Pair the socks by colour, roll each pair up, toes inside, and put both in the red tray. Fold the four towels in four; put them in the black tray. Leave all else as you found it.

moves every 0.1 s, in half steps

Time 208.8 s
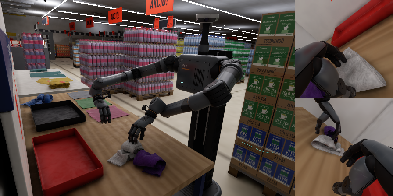C517 R440611489516594470547466418050t517513623i527580625m506580625r484580621e477554583 L488621456485597482563523574061t516492624i527415625m506414624r484414621e573546425

L502528502
L500528502500500498500
L500530500502500498500
L502528500
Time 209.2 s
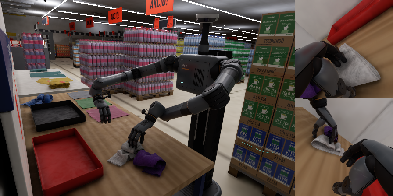C517 R440611489516594470547466418050t517513623i527580625m506580625r484580621e477554584 L488628457486598483563522575061t516492624i527414625m506414624r484414621e573550427

L502516500
hold
Lt501501500
hold
Lt501502500
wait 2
Lt501499500i500502500m500503500r500502500
L500504500t501497500m500501500r500505500
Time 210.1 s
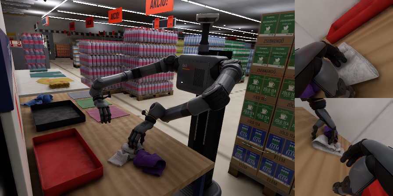C517 R440611489516594470547466418050t517513623i527580625m506580625r484580621e477554583 L488629457485598483563522575060t516491624i527415625m506415624r484415621e573551427

Lt501492500i500504500m500502500
L498504498498500500500t501492500i500504500m500502500r500504500
L498504498498500502500t501490500i500506500m500503500r500503500
Lt500491499i500506500m500505500r500504500
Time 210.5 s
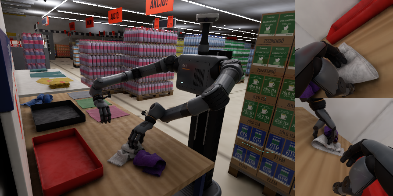C517 R440611489516594470547466418050t517513623i527580625m506580625r484580621e477554583 L488629457485597483563523574048t517483624i527419625m506417624r484420621e572551427

Lt500491499i500506500m500505500r500505500
L500502498t500493499i500506500m500506500r500505500
Lt500494499i500506499m500506499r500505500
L500502500t500495499i500506499m500506499r500505500
